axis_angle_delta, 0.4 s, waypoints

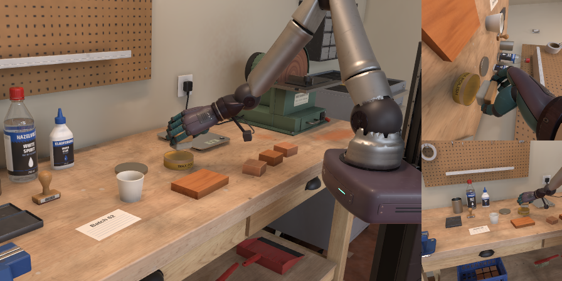R 502 -294 85, 47 -61 -64, 79 62 0, 53, tips 15 9 124, 21 77 125, 4 77 125, -12 71 122, -28 73 109. Camera 565 968 490, -11 -95 -30, -99 10 5

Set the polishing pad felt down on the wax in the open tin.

position: -0.2 0.0 -0.2; rotation: -0.39 0.92 -0.10 0.1; gripper: 3.9; thumb: 0.1 1.7 -0.2; index: 0.0 -1.3 -0.2; middle: 0.0 -0.4 -0.1; ring: 0.0 -0.1 0.0; little: 0.0 0.0 0.0
